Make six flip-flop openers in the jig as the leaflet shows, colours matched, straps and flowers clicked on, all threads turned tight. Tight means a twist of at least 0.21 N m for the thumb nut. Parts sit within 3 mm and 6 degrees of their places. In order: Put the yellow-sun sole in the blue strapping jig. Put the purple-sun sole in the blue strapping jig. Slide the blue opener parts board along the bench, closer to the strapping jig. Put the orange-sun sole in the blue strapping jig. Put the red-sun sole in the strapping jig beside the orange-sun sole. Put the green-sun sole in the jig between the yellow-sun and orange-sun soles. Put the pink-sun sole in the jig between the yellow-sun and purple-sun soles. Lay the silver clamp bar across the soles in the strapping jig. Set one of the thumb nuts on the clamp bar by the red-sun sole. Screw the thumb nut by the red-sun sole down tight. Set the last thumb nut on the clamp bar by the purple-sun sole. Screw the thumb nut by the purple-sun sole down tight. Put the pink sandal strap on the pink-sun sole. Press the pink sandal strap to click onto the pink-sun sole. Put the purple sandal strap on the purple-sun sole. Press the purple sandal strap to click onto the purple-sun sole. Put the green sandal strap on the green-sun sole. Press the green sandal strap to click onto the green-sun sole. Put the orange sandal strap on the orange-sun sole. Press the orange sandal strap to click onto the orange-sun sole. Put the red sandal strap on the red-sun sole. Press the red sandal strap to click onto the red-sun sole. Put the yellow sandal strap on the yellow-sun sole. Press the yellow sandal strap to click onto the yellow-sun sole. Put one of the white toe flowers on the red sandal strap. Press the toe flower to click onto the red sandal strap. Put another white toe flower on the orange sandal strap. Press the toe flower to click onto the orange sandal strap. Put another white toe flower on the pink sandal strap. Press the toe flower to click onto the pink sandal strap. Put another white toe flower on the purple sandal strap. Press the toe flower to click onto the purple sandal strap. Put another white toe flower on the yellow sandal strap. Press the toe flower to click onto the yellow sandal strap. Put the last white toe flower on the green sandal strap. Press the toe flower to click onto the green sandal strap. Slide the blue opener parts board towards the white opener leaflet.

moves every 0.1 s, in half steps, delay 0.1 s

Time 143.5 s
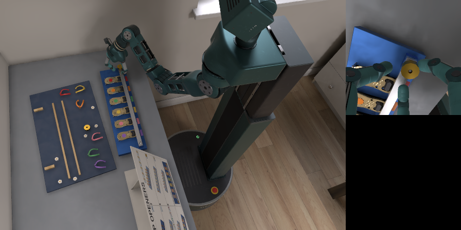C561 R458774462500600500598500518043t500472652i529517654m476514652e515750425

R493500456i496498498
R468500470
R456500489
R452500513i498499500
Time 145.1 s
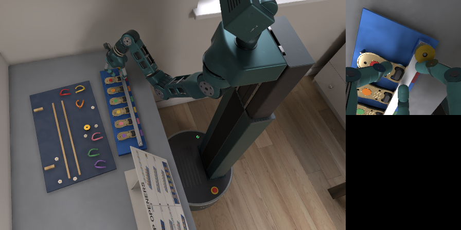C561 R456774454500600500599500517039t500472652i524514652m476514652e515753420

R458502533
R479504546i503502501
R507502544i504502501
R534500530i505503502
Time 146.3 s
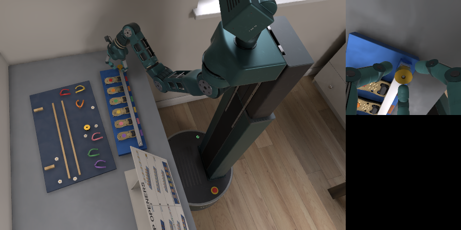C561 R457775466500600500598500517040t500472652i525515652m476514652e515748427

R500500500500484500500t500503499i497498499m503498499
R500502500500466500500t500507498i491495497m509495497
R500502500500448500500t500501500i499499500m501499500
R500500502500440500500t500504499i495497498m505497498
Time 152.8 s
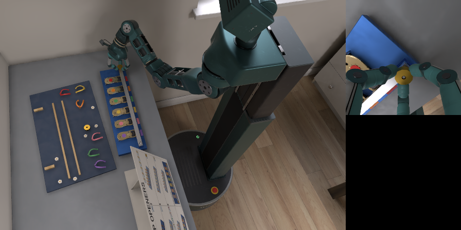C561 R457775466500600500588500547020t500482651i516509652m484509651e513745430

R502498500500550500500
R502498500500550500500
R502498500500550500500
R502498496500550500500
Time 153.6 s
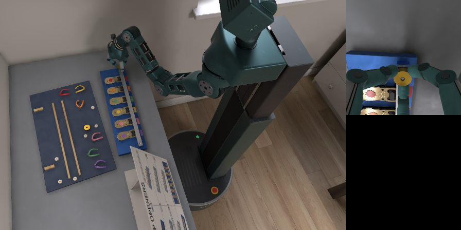C561 R457775467500600500598500479020t500482651i514508651m482510652e515751423

R498498494500514500500t500521488i473485480
hold
hold
Rt500518491i479488487m522487486
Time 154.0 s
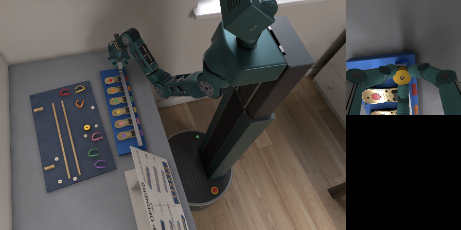C561 R458775466500600500594500466020t500481652i514508651m484509652e515752422

Rt500506497i493496496m508495496
Rt500499500i501500500m499500500
Rt500499500
Rt500499500i501500500m499501500
R500500500t500498500i501500500m499501500
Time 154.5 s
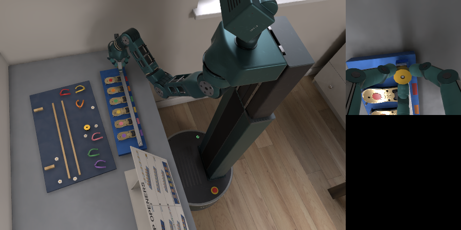C561 R457775466499600500594501466024t500479652i517510652m482510652e515752422

R500500500t500495500i504503499m496503499
Ri506503500m495503500
hold
Rt500498501
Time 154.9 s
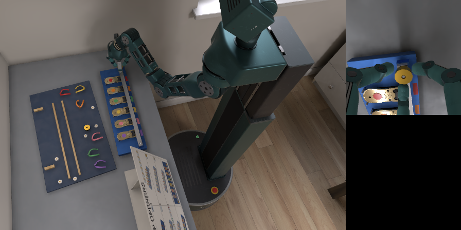C561 R457775466499600500594500466034t500474652i522513652m478513652e515752422

hold
hold
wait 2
R500500500500484500500t500501500i499500500m501500500
R500500500500466500500
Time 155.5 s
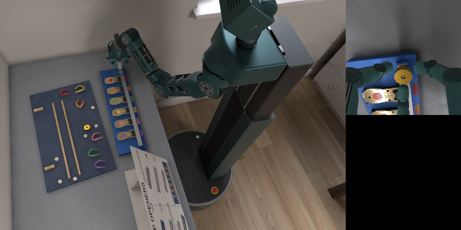C561 R457775466500600500594500467038t500473653i523514652m477514652e515752422

R500500500500448500500
R500500500500434500500
R500500500500426500500
R500500500500424500500
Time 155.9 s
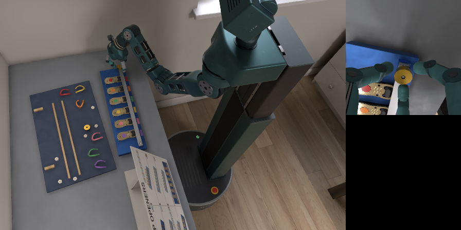C561 R457775466500600500600500507036t500474653i523513652m477513652e515750425

R500500500500428500500
R502500500500434500500
R500498500500448500500
R500498500500464500500t500503500i498499500m502499500
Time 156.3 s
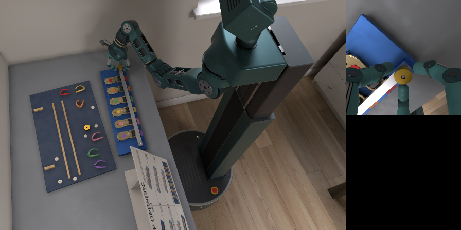C561 R457775466500600501584500555036t500474653i523513652m477513652e513745430

R500500500500482500500t500509500i493496500m507496500
R500500500500494500500t500513500i490494500m510494500
Rt500512500i490494500m510494500
Rt500505497i495497497m504498497
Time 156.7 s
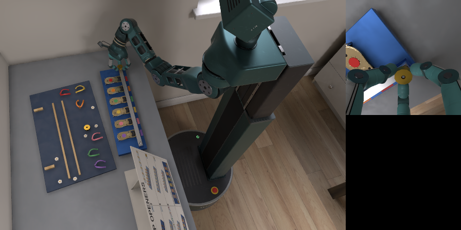C561 R457775466500600501576500564023t500481654i518510653m483510653e512742432

Rt500514491i483490489m516491489
R502502500500504498500t500523485i473484479m526485480
R502500500500520498500i474485481m525486482
R502498500500536500500t500524485i472484479m527484480
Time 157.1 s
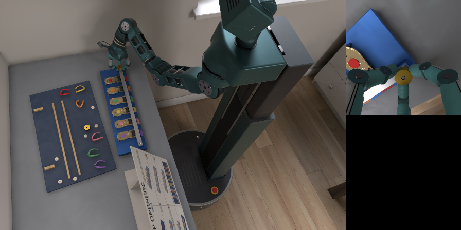C561 R457775466500600501578499563020t500482652i516509652m484509651e512742432

R502498500500546502500t500524486i472484480
R502498498500550502500
R500496498500550500500i473484481m526485482
R498498500500550500500
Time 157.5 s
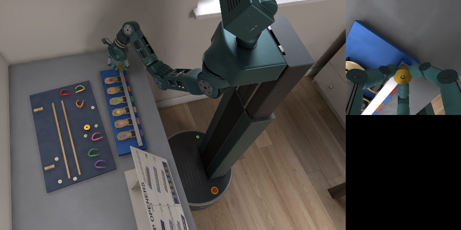C561 R458775466500600500594500535020t500480652i516509651m485508650e514746429

R498498500502550500500
R500498502502552500500
R502498504500552500500
R504498504500552500500t500522487i471482479
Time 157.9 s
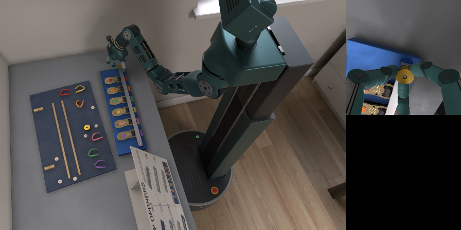C561 R457775466500600500600500501020t500483651i518510652m485508650e515749425

R506498504502550500500
R506498502502548500500
R504498498500532498500
hold
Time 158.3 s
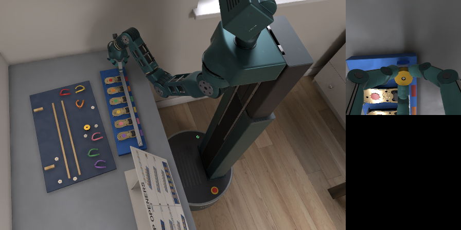C561 R457775467500600501595501469020t500483651i516509651m482510651e515751422

Ri473484481m529483481
R502500496
Rt500517491i479488486m523487486
Rt500506497i492496496m508495496
Rt500499500i501500500m499500500
Rt500499500
R500500496500502500500t500499500i501501500m498501500
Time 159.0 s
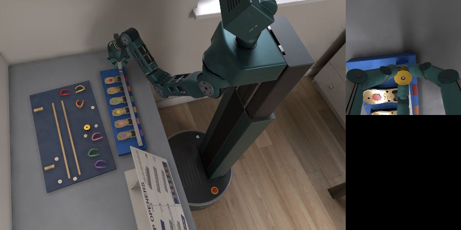C561 R457775466500600500594500467023t500481652i517510651m482510652e515751422

Rt500499499i501501499m498501500
Rt500495499i504502499m495503500
R502500500t500493500i505503500m496502500
Rt500494501m497502501
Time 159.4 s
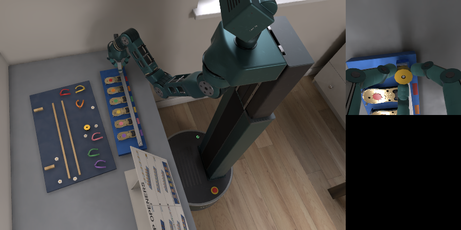C561 R457775466500600500594500466028t500478651i519511651m480512652e515752421

Rt500497501i502501501
hold
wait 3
R500496500
R500488500e500488500
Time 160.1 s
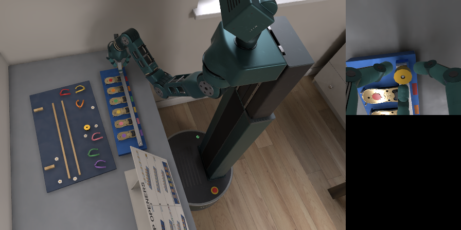C561 R457775466500600500594500466038t500473652i523513652m476514653e515752421

R500474500e500472500
R500460500e500460500
R500450500e498454502
R500446500e496452502
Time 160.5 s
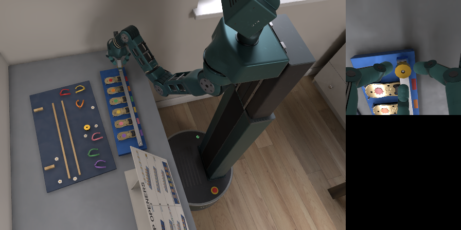C561 R457770466500600500594500466038t500473652i523513652m476514653e515747422

R500452500e498454502
R500458500e500458500
R500460500e500458500
R500456500e500458500
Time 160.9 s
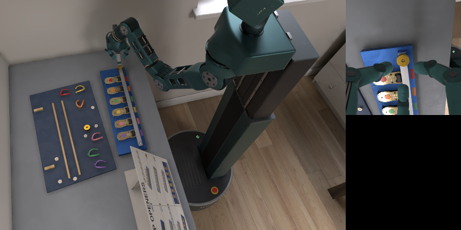C561 R457759466500600500594500466038t500473652i523513652m476514653e514737422

R500456500e500458500
R500458500e500458500
R500458500e500458500
R500458500e500458500
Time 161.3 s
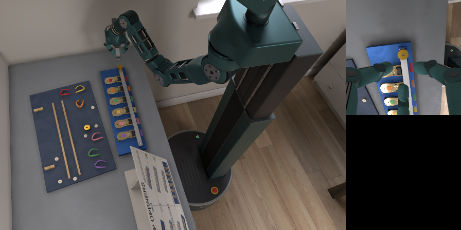C561 R457750466500600500594500466038t500473652i523513652m476514653e514728422

R500460500e500460498
R500468500e504462496
R500480498e504470496
hold
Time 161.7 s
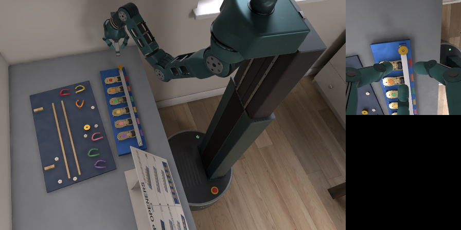C561 R457742466500600500594500466038t500473652i523513652m476514653e515720422

hold
hold
hold
hold
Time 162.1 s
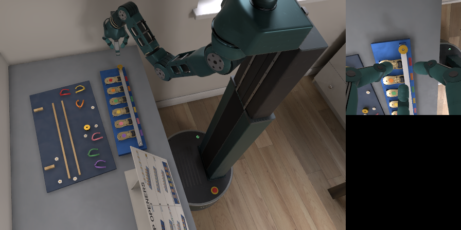C561 R457741466500600500594500466038t500473652i523513652m476514653e515718421

R492502474500496500500
R481506446500490500500
R471510420500480500500
R467512408500472500500
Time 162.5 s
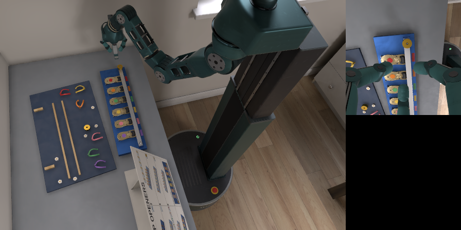C561 R455742459500600500596500471038t500473652i523513652m476514653e515719419

R465516404500466500500
R465518404500464500500
R467520404500462500500
R467520402498462500500
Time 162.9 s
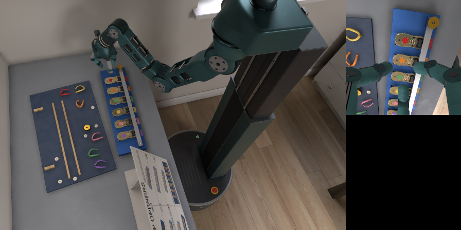C561 R447746439500600501600500495038t500473652i523513652m476514653e513722410

R465522404498462500500
R465522404498462500500
R465526406498462500500
R467528406500462500500
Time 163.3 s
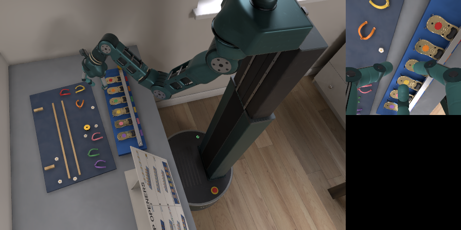C561 R440750418500600501597499523038t500473652i523513652m476514653e512724402

R467532408500464502500
R467536408498464502500
R469542410498464500500
R469546414500464500500
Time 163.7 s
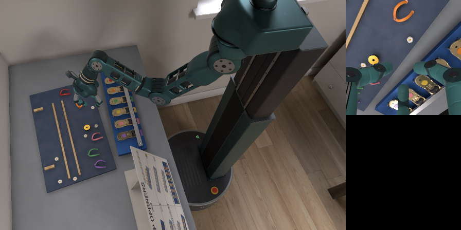C561 R433758398500600500588500548038t500473652i523513652m476514653e509724395

R471554422500468502500
R477562434498476502500
R487560458498486500500
R492548478
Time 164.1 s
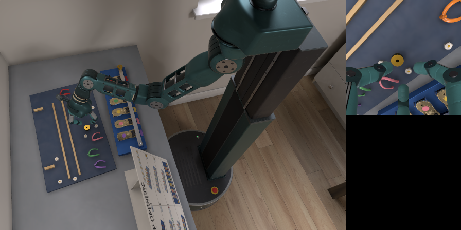C561 R428770383501600500576499565038t500473652i523513652m476514653e506722389

R496528494500498502500
hold
hold
hold
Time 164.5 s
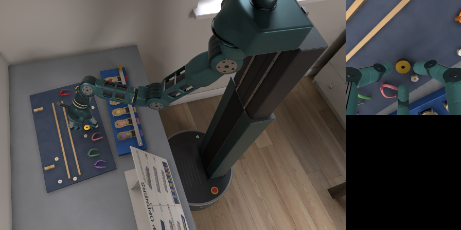C561 R427775382500600501574500567038t500473652i523513652m476514653e506722388

R500516498
R500534498498502500500
R500540500
R500532502
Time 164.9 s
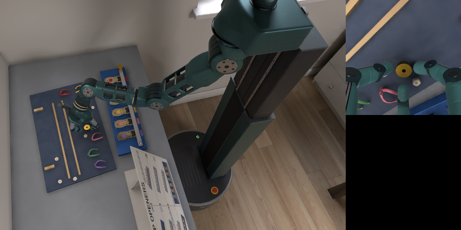C561 R427779381500600500575500566038t500473652i523513652m476514653e506722388

R500518500
hold
hold
Rt500502500i499499500m503498500
Rt500508500i494496500m508496500
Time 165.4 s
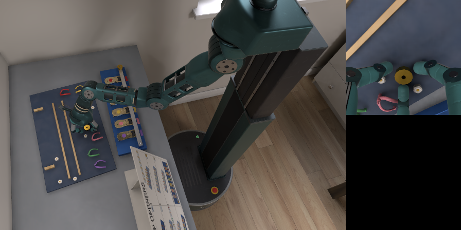C561 R427783381500600500575500566038t500473652i523513652m476514653e506722388

Rt500502500i499499500m502499499
Rt500506498i492495497m509495496
Rt500503500i498499500m504498500
Ri498499501m502499501
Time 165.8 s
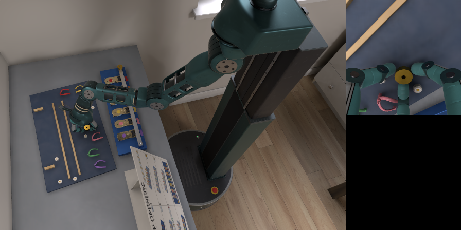C561 R427783381500600500575500566027t500477652i519511652m482511651e506722388

Rt500501500i499499500m501499500
Rt500506497i490494495m510494494
Rt500512494i483490490m517490490
Rt500513493i482490489m518490489
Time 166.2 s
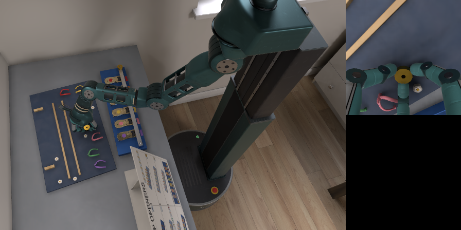C561 R427783381500600500575500566023t500480652i518510652m483510652e506722388

Ri483490490
hold
hold
R512476496500498500500t500511495i484491491
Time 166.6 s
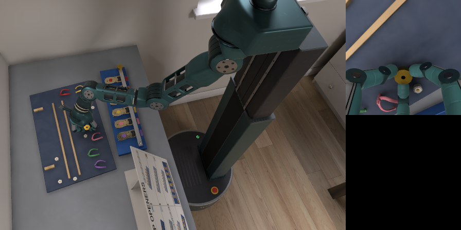C561 R427783381500600500575500566021t500481651i517510651m484509651e506722388

R530454490500496500500
R558446483500488500500
R580450475500480500500
R594460469500474500500
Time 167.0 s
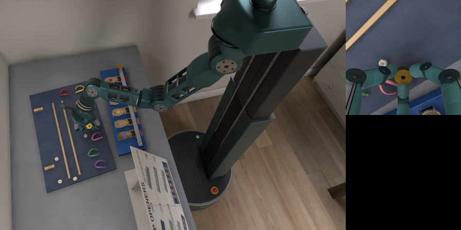C561 R433775379500600500572501569021t500481651i517510651m484509651e512726387

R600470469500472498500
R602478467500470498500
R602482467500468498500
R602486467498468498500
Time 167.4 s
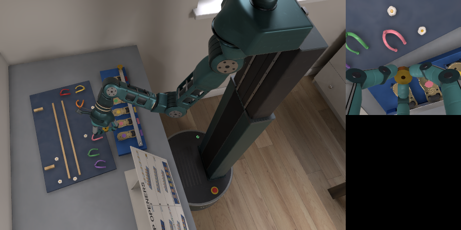C561 R454768373499600500558501582021t500481651i517510651m484509651e527733385

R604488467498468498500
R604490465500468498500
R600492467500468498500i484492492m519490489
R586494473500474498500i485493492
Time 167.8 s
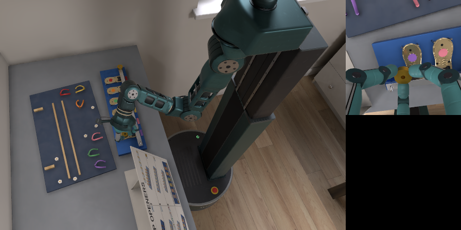C561 R475765366499600499537501593021t500481651i515509650m483510651e542737384

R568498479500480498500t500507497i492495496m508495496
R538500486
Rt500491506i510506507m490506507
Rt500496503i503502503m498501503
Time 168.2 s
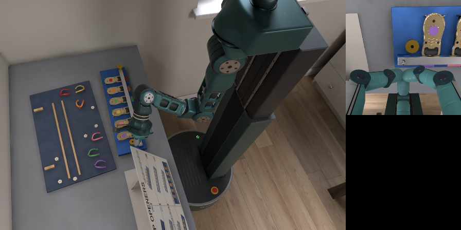C561 R490764362499600500523500597000t500491647i506504646m494503646e552738384

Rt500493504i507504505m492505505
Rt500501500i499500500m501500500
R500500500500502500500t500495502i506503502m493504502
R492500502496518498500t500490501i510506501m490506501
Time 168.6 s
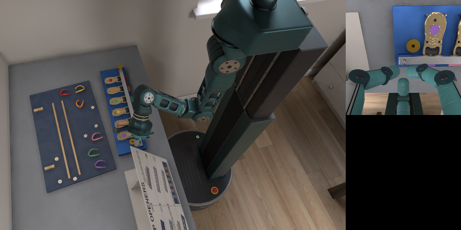C561 R490764362500600500524501597012t500485651i512507651m488507651e552738384

R484502506490540496500t500487501i512507501m487507501
R476504510486560494500m491505501
R474506510484572494500
R474508508484576494500
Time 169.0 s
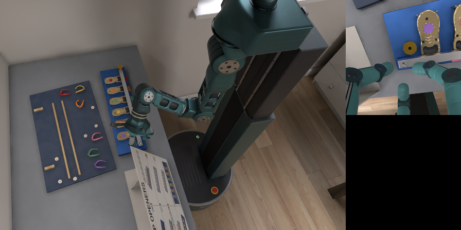C561 R487765363502600493548505588036t500473652i523513652m477513652e553738384

R476512508484576494500
R482518508486562496500
R486522506490546498500
R492518504496526500500
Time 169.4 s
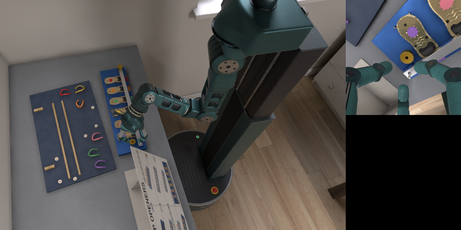C561 R482767364500598481585510552039t500472652i524514652m476514653e558738384

hold
R500502500500500500500
R500500498
hold
